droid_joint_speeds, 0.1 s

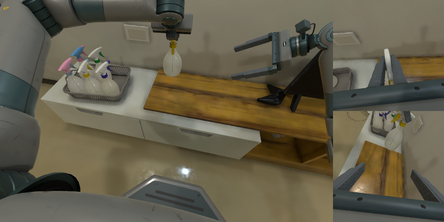R joints 53 33 -24 95 92 -86 125, 678 -145 626, 18 80 -57, 96 -2 28, 128. L joints 99 31 -90 111 -129 89 87, 730 125 671, 74 9 -67, 12 -99 0, 17. Torso joints 260. Camera 126 16 976, 58 13 -80, 22 -97 0

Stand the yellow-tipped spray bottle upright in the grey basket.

[0.00, 0.00, 0.00, 0.00, 0.00, 0.00, 0.00, 0.00, 0.00, 0.57, 0.12, -0.29, 0.27, -0.77, -1.14, 1.00, 0.000]
